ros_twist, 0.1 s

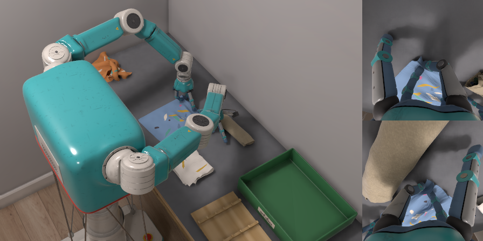R 540 -2 12, -1 2 -100, -100 0 1, 11, tips 0 -2 123, 94 0 110, 0 23 123, -97 0 108. L 533 202 12, 1 -1 -100, 100 0 1, 0, tips 0 8 120, 76 0 122, 0 -5 118, -79 0 121. Base. Camera -270 -937 1484, 37 53 -76, 83 -55 2

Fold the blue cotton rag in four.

right_twist: {linear: {x: 0.000, y: 0.000, z: 0.000}, angular: {x: 0.00, y: 0.00, z: 0.00}}
right_gripper: {position: 0.000}
right_thumb: {thumb_x: 0.000, thumb_y: 0.035, thumb_z: -0.035}
right_index: {index_x: -0.021, index_y: 0.000, index_z: 0.016}
right_middle: {middle_x: 0.000, middle_y: -0.080, middle_z: -0.035}
right_ring: {ring_x: 0.022, ring_y: 0.000, ring_z: 0.022}
left_twist: {linear: {x: 0.000, y: 0.000, z: 0.000}, angular: {x: 0.00, y: 0.00, z: 0.00}}
left_gripper: {position: 0.000}
left_thumb: {thumb_x: 0.000, thumb_y: 0.000, thumb_z: 0.000}
left_index: {index_x: 0.000, index_y: 0.000, index_z: 0.000}
left_middle: {middle_x: 0.000, middle_y: 0.000, middle_z: 0.000}
left_ring: {ring_x: 0.011, ring_y: 0.000, ring_z: 0.001}
cmd_vel: {linear: {x: 0.000, y: 0.000}, angular: {z: 0.00}}
